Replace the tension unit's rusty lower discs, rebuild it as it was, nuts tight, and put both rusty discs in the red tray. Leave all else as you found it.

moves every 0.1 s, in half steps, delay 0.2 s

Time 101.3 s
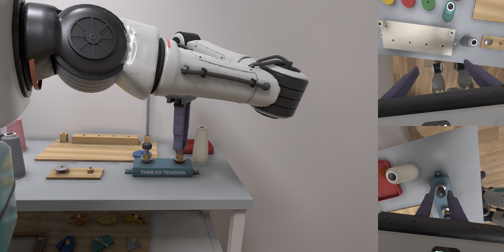C514 R497563433500600500454500411035e539514373 L370532388500600500592500539128e307475349

R500500500500618500500
R500500500500618500500
R500500500500618500500
R500500500500616498500
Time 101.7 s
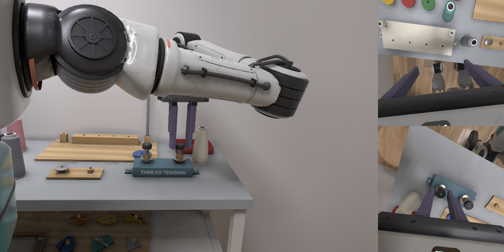C514 R497563433500600500402500481035e539514373 L370532388500600500592500539128e307476349

R500500500500616498500
R500500500500618500500
R500500500500618500500
R500500500500618500500
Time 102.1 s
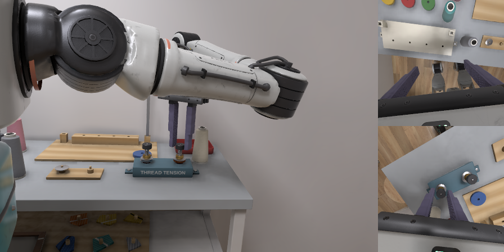C514 R497563433500600500423500564035e539515373 L370532388500600500592500539128e307476349

R500500500500618500500e502494498
R500500500500618500478
R500500500500616498500
R500500500500600500500
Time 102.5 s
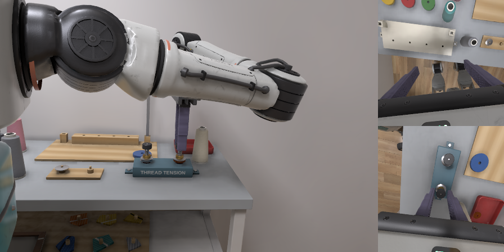C514 R498563433500600500503500600035e539515373 L370532388500600500592500539128e307475349

R500500500500518500500
R500500500500430500500
R500500500500390500500
R500500500500382500500
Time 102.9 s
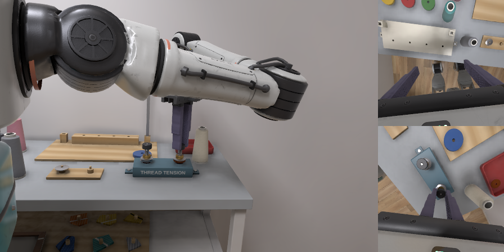C514 R497563433500600500539500592024e539515373 L370532388500600500592500539128e307476349

R500500500500382500500
R500500500500382500500
R500500500500382500500
R500500500500382500500
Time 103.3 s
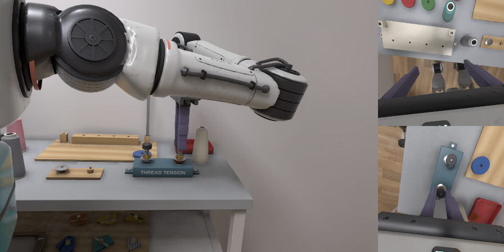C514 R497563433500600500453500588024e539515373 L370532388500600500592500539128e307476349

R500500500500384500500
R500500500500384500500
R500500500500382500500e500490502
R500500500500382500500
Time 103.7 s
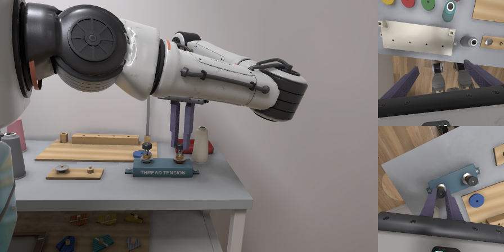C514 R497563433500600500402500519024e539515373 L370532388500600500592500539128e307476349

R500500500500382500500
R500500500500382500500
R500500500500382500500
R500500500500382500500
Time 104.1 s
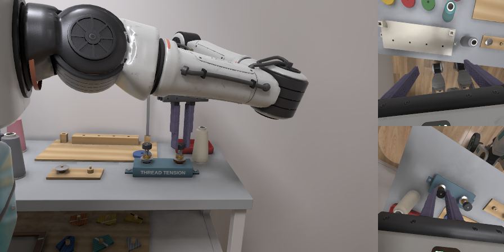C514 R497563433500600500424500435024e539514373 L370532388500600500592500539128e307476349

R500500500500382500500
R500500500500382500500
R500500500500382500500e502494498
R500500500500382500500
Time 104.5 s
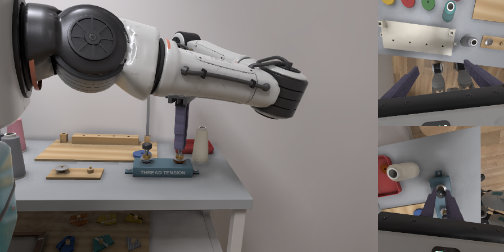C514 R497563433500600500493500400024e539514373 L370532388500600500592500539128e307476349

R500500500500382500500
R500500500500384500500
R500500500500384500500
R500500500500382500511
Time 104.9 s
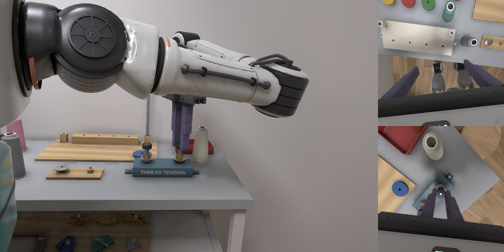C514 R497563433500600500581500441024e540514373 L370532388500600500592500539128e307475349

R500500500498382500500
R500500500498390500500
R500500500500432500500
R500500500500476500500
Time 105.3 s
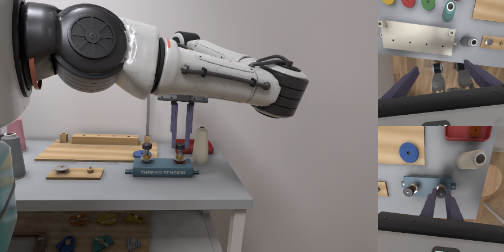C514 R497563433500600500599500515024e539514373 L370532388500600500592500539128e307475349

hold
hold
hold
hold
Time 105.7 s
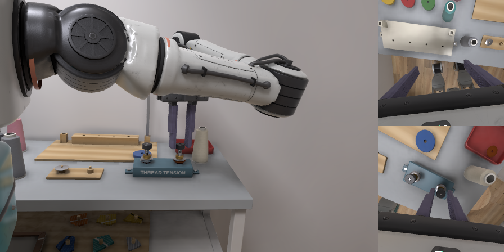C514 R497563433500600500590500544035e539513373 L370532388500600500592500539128e307475349

R500500500500550500500
R500500500500600500500e502496498
R500502500500616500500
R500500500500618500500
R500500500500618500500
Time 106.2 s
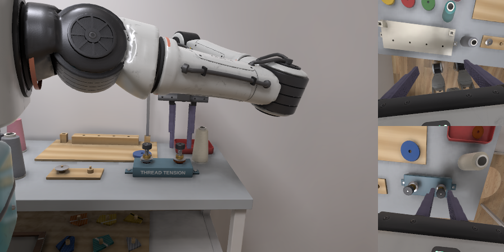C514 R497563433500600500599500486035e540513373 L370532388500600500592500539128e307475349

R500500500500618500500
R500500500500618500500
R500500500500618500500
R500500500500616500500e500500500
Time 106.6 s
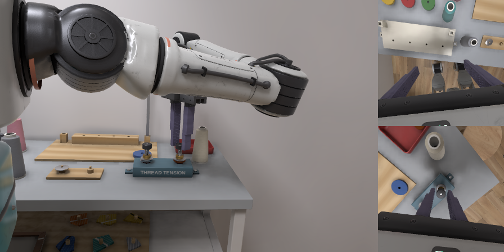C514 R497563433500600500560500420035e539513373 L370532388500600500592500539128e307475349

R500500500500616500500
R500500500500618500500
R500500500502618500500
R500500500500618500500e500498500
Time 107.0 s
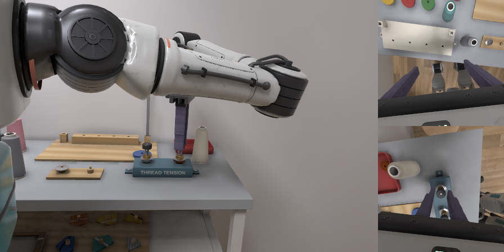C514 R497563433500600500475500403035e539514373 L370532388500600500592500539128e307476349

R500500500500618500500
R500500500500618498500
R500500500500616500500
R500500500500616500500
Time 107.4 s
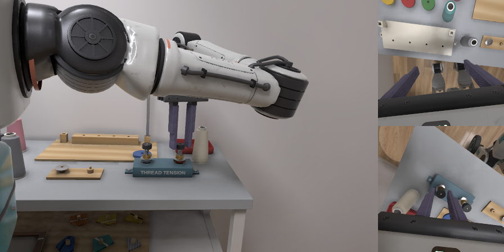C514 R497563433500600500409500459035e539514373 L370532388500600500592500539128e307476349

R500500500500618500500
R500500500500618498500
R500500500500618498500e500494502
R500500500500618500500
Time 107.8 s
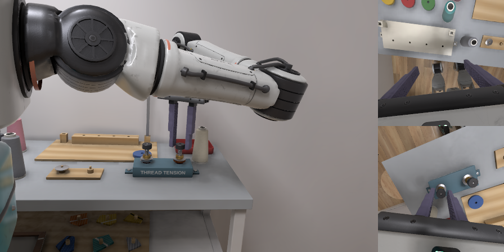C514 R497563433500600500411500546035e539515373 L370532388500600500592500539128e307476349

R500500500500618500500
R500500500500618500500
R500500500500616500478e500496500
R500500500500616500500
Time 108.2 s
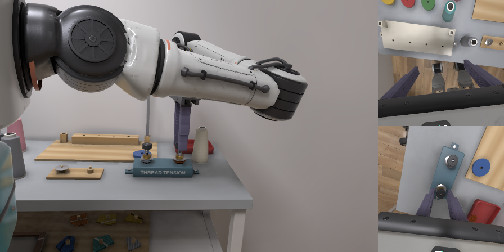C514 R497563433500600500492500600035e539515373 L370532388500600500592500539128e307476349

R500500500500602500500
R500500500500518500500
R500500500500430500500
R500500500500390500500
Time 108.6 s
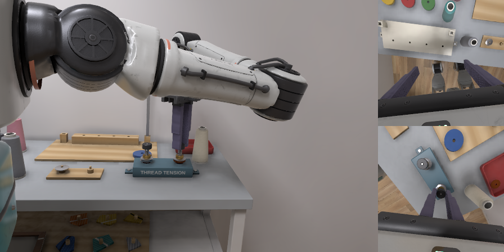C514 R497563433500600500552500585025e539515373 L370532388500600500592500539128e307475349

R500500500500382500500
R500500500500382500500
R500500500500382500500
R500500500500382500500
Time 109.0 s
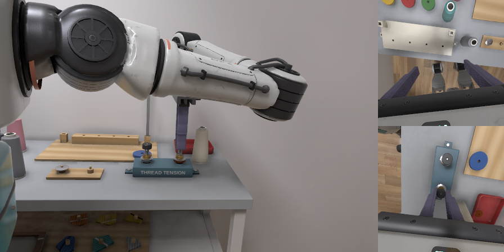C514 R497563433500600500474500597025e539515373 L370532388500600500592500539128e307475349

R500500500500382500500e500492502
R500500500500382500500
R500500500500382500500
R500500500500382500500
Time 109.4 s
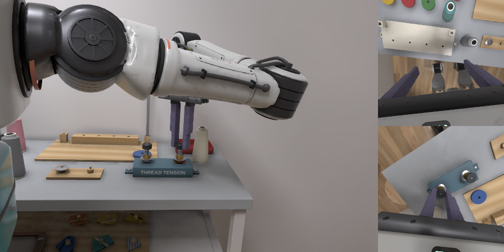C514 R497563433500600500404500529025e539514373 L370533388500600500592500539128e307476349

R500500500500384500500
R500500500500384500500
R500500500500382500500
R500500500500382500500e502494498
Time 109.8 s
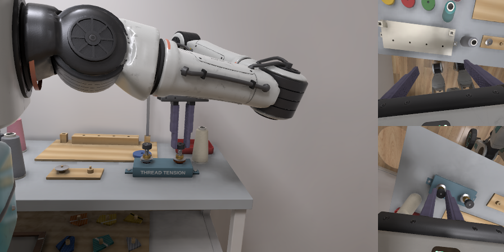C514 R497563433500600500417500444025e539515373 L370532388500600500592500539128e307476349

R500500500500382500500
R500500500500382500500
R500500500500382500500
R500500500500382500500
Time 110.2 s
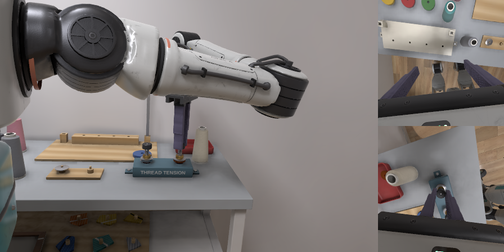C514 R497563433500600500493500400025e539514373 L370532388500600500592500539128e307475349

R500500500498382500500
R500500500498382500500
R500500500500382500500
R500500500500382500500
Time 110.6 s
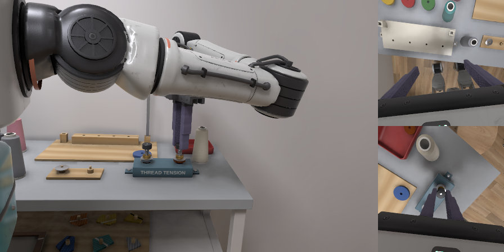C514 R497563433500600500565500424025e539514373 L370532388500600500592500539128e307475349

R500500500500384500510e500490502
R500500500500384500500
R500500500500398500500
R500500500500480500500
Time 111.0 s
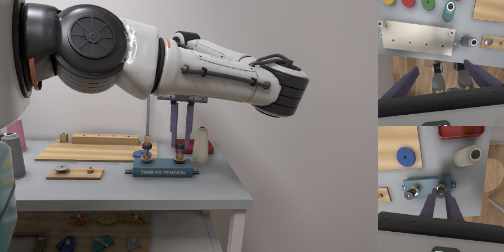C514 R497563433500600500599500514028e540513373 L370533388500600500592500539128e307476349

R500500500500570500500
R500500500500610500500
R500500500500618500500
R500500500500618500500
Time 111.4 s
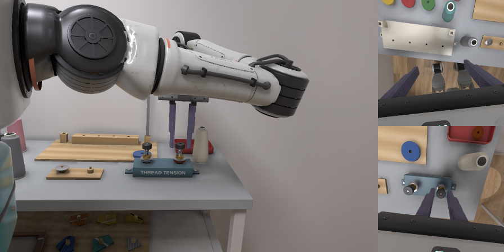C514 R497563433500600500599500486035e540514373 L370532388500600500592500539128e307476349

R500500500500618500500
R500500500500618500500e502494498
R500500500500618500500
R500500500500618500500
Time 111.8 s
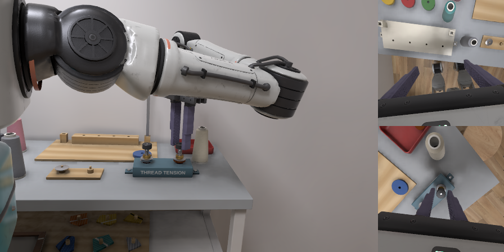C514 R497563433500600500551500414035e540514373 L370532388500600500592500539128e307475349

R500500500500618500500
R500500500500618500500
R500500500500618500500
R500500500500616500500
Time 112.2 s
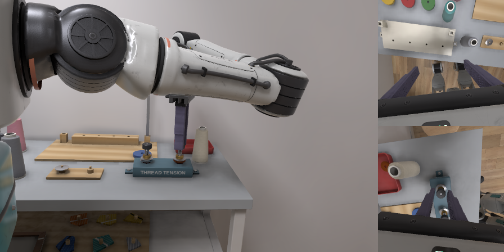C514 R497563433500600500464500407035e539514373 L370532388500600500592500539128e307475349

R500500500500616500500
R500500500500618500500
R500500500502618500500e502500496
R500500500502618500500
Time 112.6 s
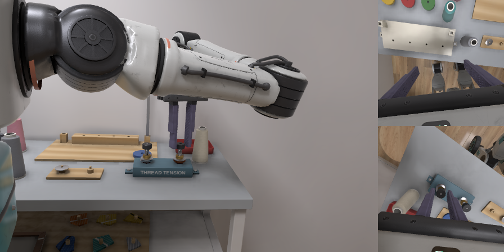C514 R497563433500600500405500469035e539514373 L370532388500600500592500539128e307475349

R500500500500618500500
R500500502500618500500
R500500500500616500500
R500500500500616500500
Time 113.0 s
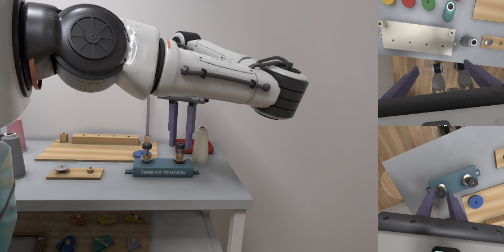C514 R497563433500600500417500556035e539514373 L370532388500600500592500539128e307475349

R500500500500618500500
R500500500498618500500
R500500498498618500478
R500500500500618498500e502494500
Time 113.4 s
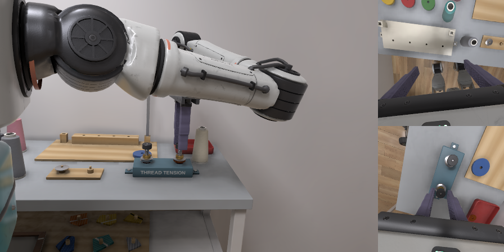C514 R497563433500600501480499598035e539515373 L370532388500600500592500539128e307475349

R500500500500610500500
R500500500500568500500
hold
hold
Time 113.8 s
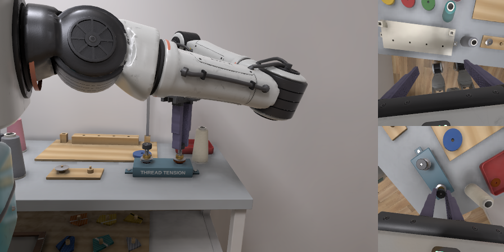C514 R497563433500600500559500581024e539515373 L370533388500600500592500539128e307476349

R500500500500500500500
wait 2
R500500500500450500500
R500500500500400500500
R500500500500384500500
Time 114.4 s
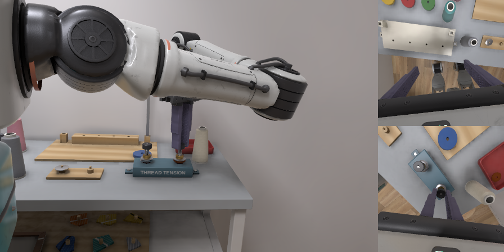C514 R497563433500600500558500582024e539515373 L370532388500600500592500539128e307476349

R500500500498384500500
R500500500498382500500e502490500
R500500500500382500500
R500500500500382500500
